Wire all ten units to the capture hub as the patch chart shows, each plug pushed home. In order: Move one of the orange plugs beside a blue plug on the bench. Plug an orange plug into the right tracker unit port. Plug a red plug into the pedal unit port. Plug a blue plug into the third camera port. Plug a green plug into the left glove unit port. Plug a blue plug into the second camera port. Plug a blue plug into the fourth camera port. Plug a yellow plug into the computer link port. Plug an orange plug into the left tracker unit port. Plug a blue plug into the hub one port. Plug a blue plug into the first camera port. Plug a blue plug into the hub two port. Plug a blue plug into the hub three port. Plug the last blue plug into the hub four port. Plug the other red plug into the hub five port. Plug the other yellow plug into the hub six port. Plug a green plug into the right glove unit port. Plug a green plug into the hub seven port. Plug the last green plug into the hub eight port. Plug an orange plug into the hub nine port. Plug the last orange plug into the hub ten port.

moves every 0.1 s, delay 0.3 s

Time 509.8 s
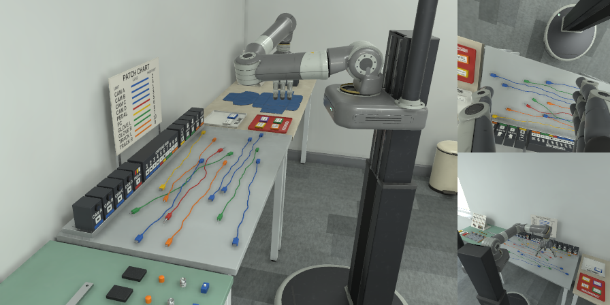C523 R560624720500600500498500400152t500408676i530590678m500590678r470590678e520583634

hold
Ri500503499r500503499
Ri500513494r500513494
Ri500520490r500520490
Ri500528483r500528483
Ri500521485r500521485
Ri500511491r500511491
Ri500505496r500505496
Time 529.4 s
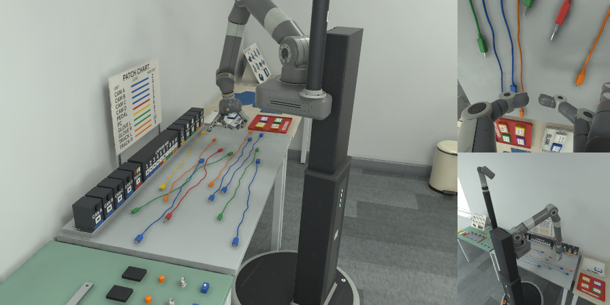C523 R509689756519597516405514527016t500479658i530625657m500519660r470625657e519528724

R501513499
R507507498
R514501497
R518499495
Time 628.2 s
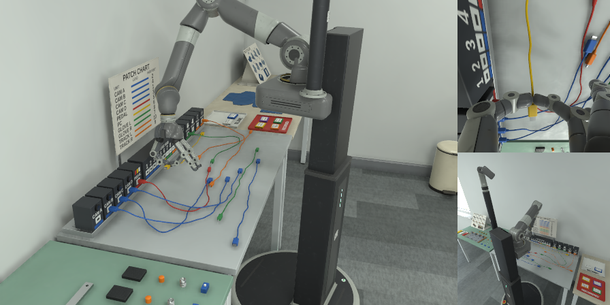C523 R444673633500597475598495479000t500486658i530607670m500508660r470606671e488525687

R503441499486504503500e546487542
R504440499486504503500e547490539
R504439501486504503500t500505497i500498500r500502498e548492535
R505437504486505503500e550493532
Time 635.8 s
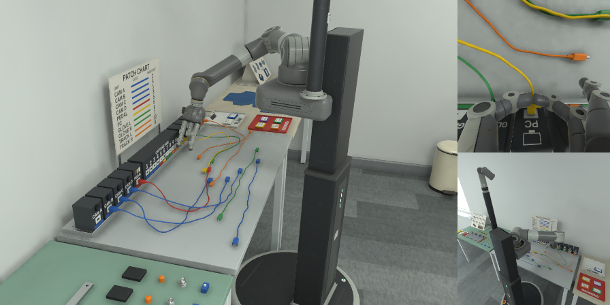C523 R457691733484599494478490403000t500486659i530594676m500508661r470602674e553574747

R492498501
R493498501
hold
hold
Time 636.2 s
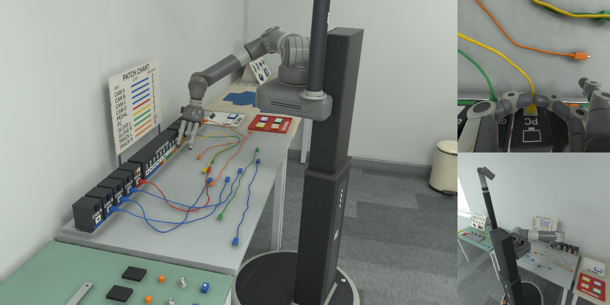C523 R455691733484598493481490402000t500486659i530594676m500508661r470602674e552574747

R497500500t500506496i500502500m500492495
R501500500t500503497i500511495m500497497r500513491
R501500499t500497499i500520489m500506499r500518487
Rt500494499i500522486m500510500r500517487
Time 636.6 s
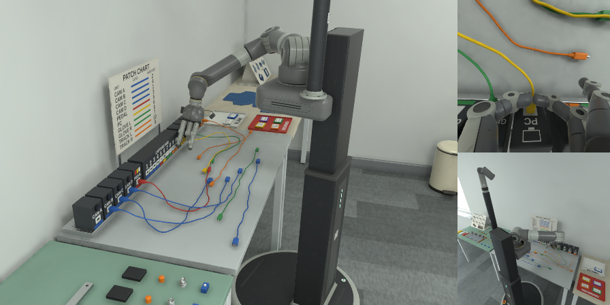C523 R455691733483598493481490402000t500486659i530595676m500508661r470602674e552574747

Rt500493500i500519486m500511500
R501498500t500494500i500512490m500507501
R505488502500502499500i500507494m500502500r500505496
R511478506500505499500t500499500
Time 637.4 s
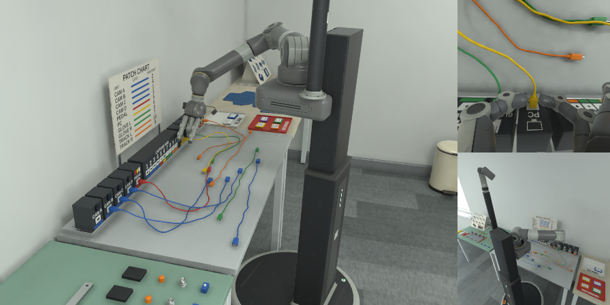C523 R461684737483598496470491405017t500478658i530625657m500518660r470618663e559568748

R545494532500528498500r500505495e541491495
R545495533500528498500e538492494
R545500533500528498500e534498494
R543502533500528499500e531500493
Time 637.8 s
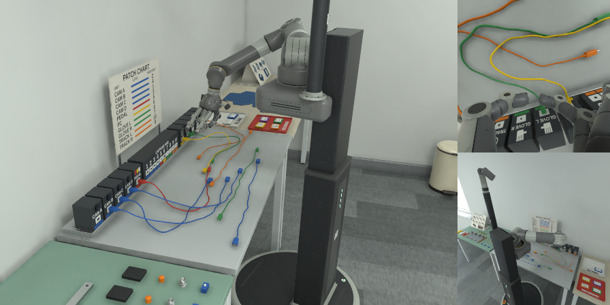C523 R481679752484599503433491426016t500479658i530625657m500518660r470624658e579564747

R544505532500528499500e529502492
R544506532499527499500e526504492
R544507533499527499500e524505492
R543509532500527499500e522507492
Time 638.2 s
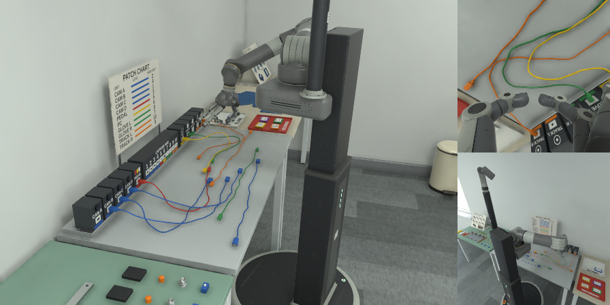C523 R501680767488599508408492462016t500479658i530625657m500518660r470625657e594564744

R540509529500525499500e518508493
R536508526500522499500e512507495
R528507521500518499500e509504496
R521506515500513499500e507506497
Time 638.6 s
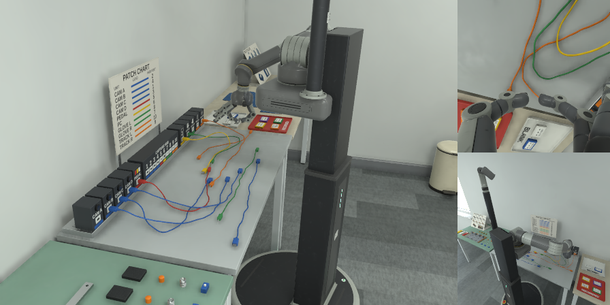C523 R520684781493599511400493503016t500479658i530625657m500518660r470625657e605567740

R514504510500508499500
R508502506500505499500
R504501503500503500500
hold
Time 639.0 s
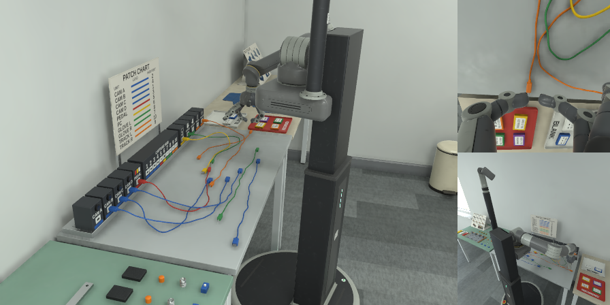C523 R530686789496599511403494524016t500479658i530625657m500518660r470625657e608569739

hold
hold
R498509496
R497520492501501499500
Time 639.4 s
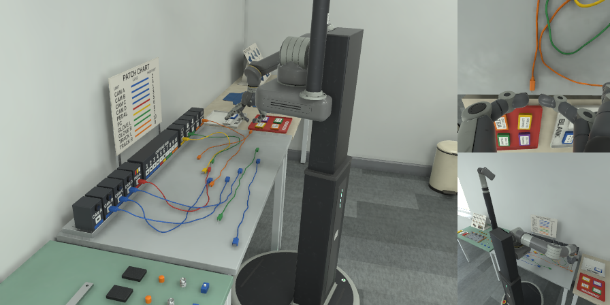C523 R532687790497599511404494527016t500479658i530625657m500518660r470625657e608569739

R497527492
R498529494
R499524497
R500515499e499514499
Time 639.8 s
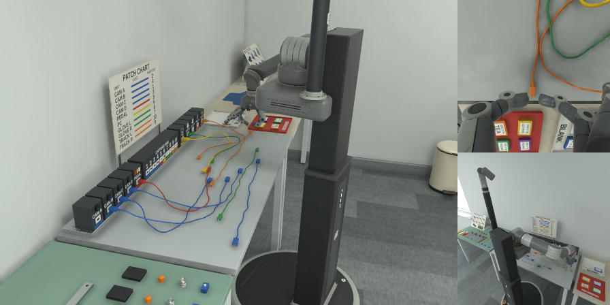C523 R531694787498599512404494528016t500479658i530625657m500518660r470625656e606573740

R500508501e500509499
R501505502
hold
hold
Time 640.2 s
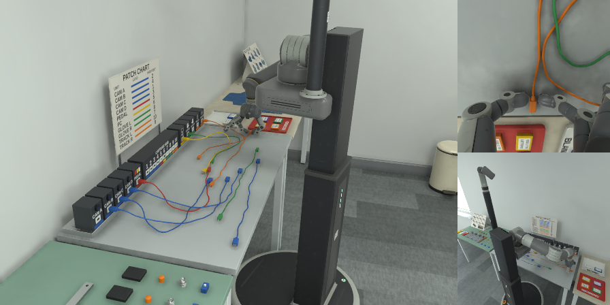C523 R530702787498599512404494528016t500479658i530625657m500518660r470625656e605579740

R500501500
hold
hold
Rt500503500m500496500
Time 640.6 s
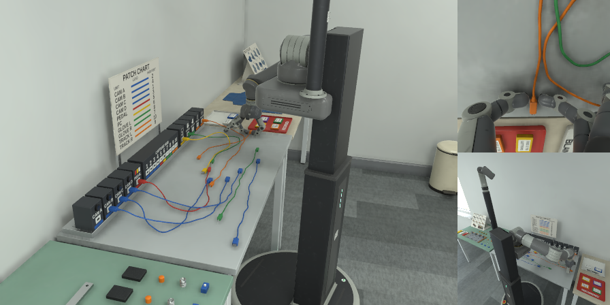C523 R531703787498599512404494528016t500480658i530625657m500518660r470625656e605579740

Rt500504500m500495500
Rt500504500m500495500
Rt500504501m500495500
Rm500495500
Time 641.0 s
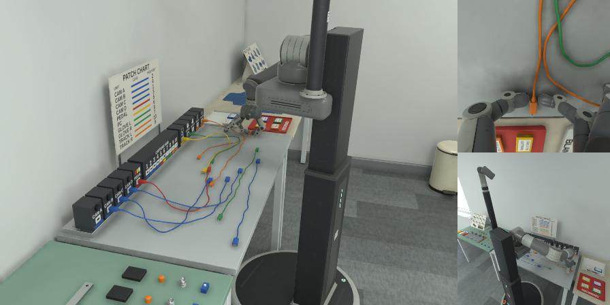C523 R531703787498599512404494528011t500482657i530625657m500516660r470625656e605579740

Rt500500501m500498500
Rt500500499i500499501m500497498r500499501
Rt500502498i500494505m500495496r500495504
R500499500t500503497i500493506m500493495r500493506
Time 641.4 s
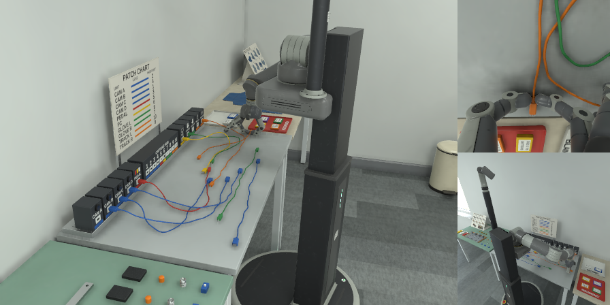C523 R531703787498599512404494528005t500484658i530625657m500512661r470625656e605579740

R500488500t500503498i500492506r500492506
R500474501500499500500t500502499i500492506m500497499r500492506
R503460504502495500500t500501500i500492506m500499500r500492506e511472497
R507450509505490499500i500492505r500493505e514463493
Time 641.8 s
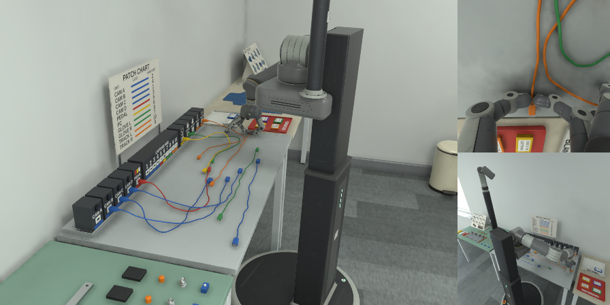C523 R531701787498599512404494528000t500485656i530618662m500509658r470618662e605578740

R510444513507485499500t500502500i500492505m500497499r500493505e515458490
R511443515508482499500i500492505r500492505e520460485
R512443515509481500500t500503499i500493504m500496498r500492505e520462482
R512442516509481501500i500492504m500495498r500492505e522462478
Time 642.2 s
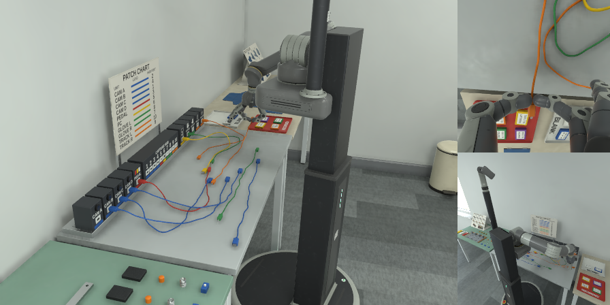C523 R533680791496598519401493512000t500485657i530608669m500509659r470610668e611562737

R512442516509481501500i500492504m500494497r500492504e522467476
R509446514508480502500t500504498i500494503e521475476
R496461508505476503500i500496502m500494497r500496502e510479484
R482478502502471502500r500497501e494479496
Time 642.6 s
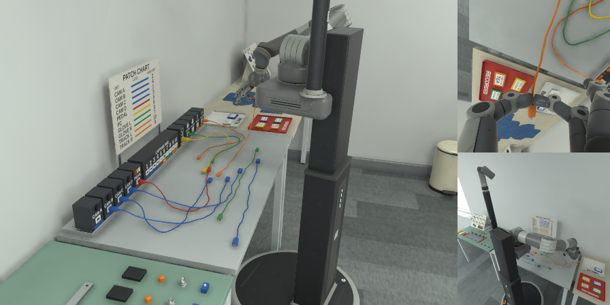C523 R538653798488594531402493482000t500486657i530599674m500508659r470600674e621545727

R469501495498472500500e482493511
R459524488494475498500i500499501m500493497e475515524
R455537483493477496500e469526530
R455539482493479495500e464528530
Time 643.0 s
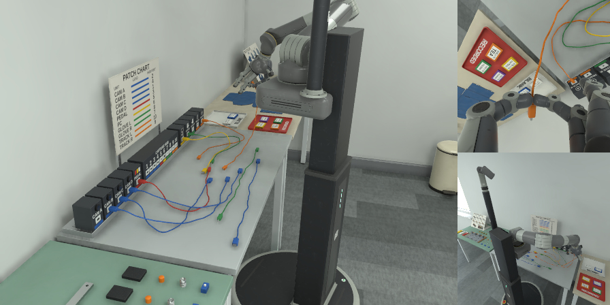C523 R531643799474593526417493444000t500486657i530596676m500508659r470595676e620538725

R456539480493479495500
R456539481494479494500
R456539482495479493500
R455539482496479493500e444527520
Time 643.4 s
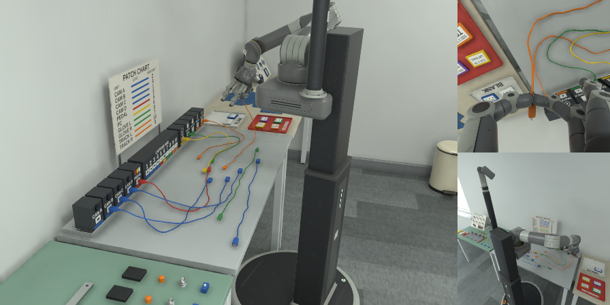C523 R511660790475597506441490420000t500486657i530595676m500508660r470594676e604550738

R454537487497482494500e444530515
R454535493498486496500e444530510
R460528500499492497500e452527505
R470520504500497498500
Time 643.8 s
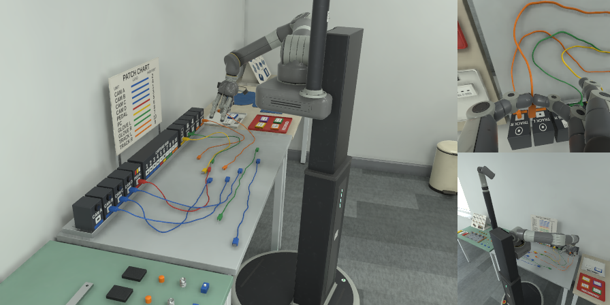C523 R491678782485599493467488406000t500486657i530595677m500508660r470594676e579562747

R480512505
R488507503
R494503502t500504499m500495497
R497501501t500502499i500502499m500497498r500502499
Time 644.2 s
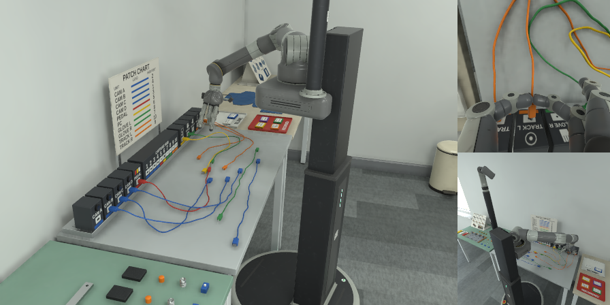C523 R477688783490599490475488404000t500486657i530595677m500508660r470594676e561572748

Ri500506497r500507497
R500500500t500502499i500509495r500509496
Ri500508495r500508496
Ri500506496r500506497
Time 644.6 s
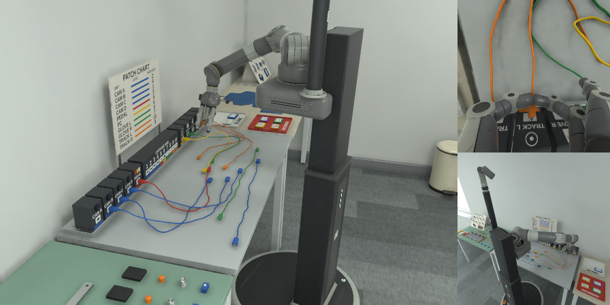C523 R475689783489599491474488404000t500486657i530597676m500508660r470597675e559573748

hold
R499501501500499499500
R498503502500498496500
R497504502500498494500i500502500r500501499
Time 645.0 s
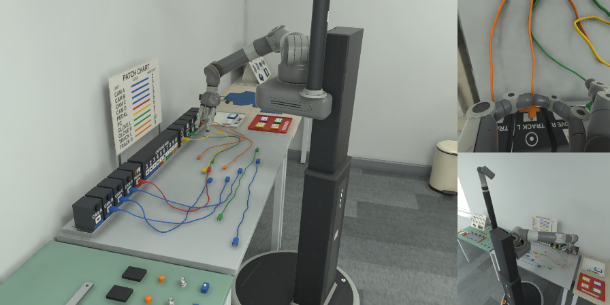C523 R475689783489599491474488404000t500486657i530605671m500508660r470606671e559573748

R497504502500499495500
R497504502501499496500
R497504502501499497500
R496504501500499498500i500501499
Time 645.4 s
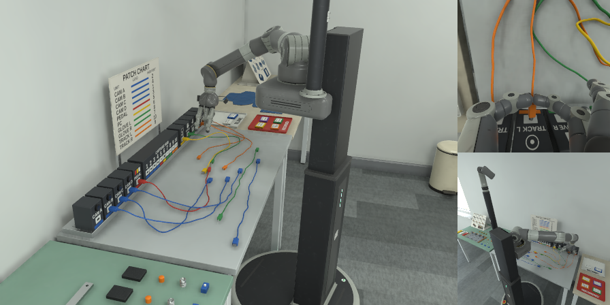C523 R474691784496599491476490403000t500486657i530608670m500508660r470607670e552574747

R496504501
R497503501
R498502501i500499500
R497501500
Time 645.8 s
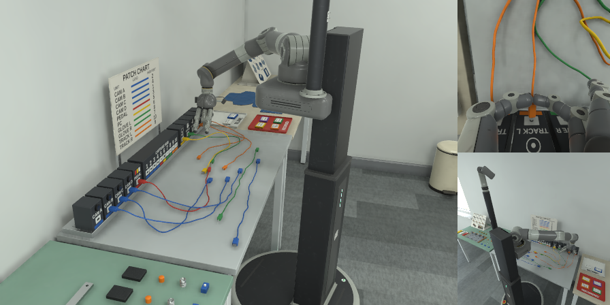C523 R473693785499600491477491403000t500486657i530608670m500508660r470607670e548576746

R496499500
R497497500501500503500
R497496500502499507500t500503499i500498501m500496498r500498501
R497495499503498510500t500504498i500495503m500495497r500495503
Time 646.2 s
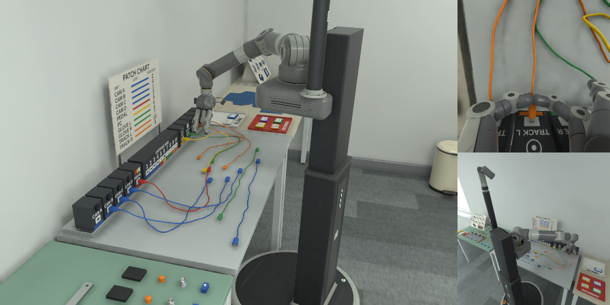C523 R472693785499600491477491403000t500486657i530607670m500508660r470607670e546577746

R495495499502497510500i500493504m500494497r500492504
R494495499501498508500t500505497i500493504m500493496r500492504
R493496500501499504500i500493504m500492496r500493503
R492497501r500495502
